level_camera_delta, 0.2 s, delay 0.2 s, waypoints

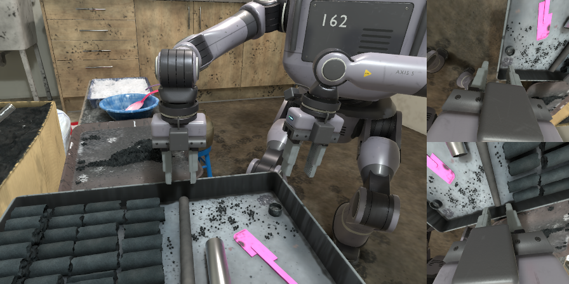R -55 309 477, 0 100 1, -100 1 -8, 36. L 184 304 505, -13 99 -3, -98 -13 -16, 42. Camera 402, 1 44 90, 100 -3 0

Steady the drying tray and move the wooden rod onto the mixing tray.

R506506480500496500500 L496506500500495501497
